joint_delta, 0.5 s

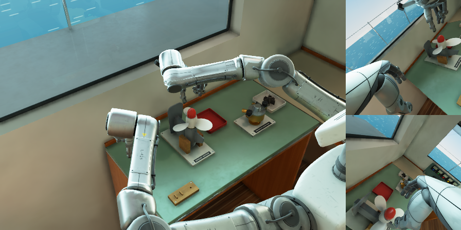R joints 126 8 -105 51 119 -113 144, 662 59 302, 0 0 -100, 2 -100 0, 59, tips 13 14 134, 26 88 135, 7 89 135, -11 43 71. L joints 119 99 -102 118 102 -57 21, 581 397 302, 0 0 -100, -94 35 0, 59, tips 12 -13 134, 26 -89 136, 7 -89 136, -11 -44 71. Torso joints 665. Camera -140 721 1123, 61 -43 -66, -59 -80 -2

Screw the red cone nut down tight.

done
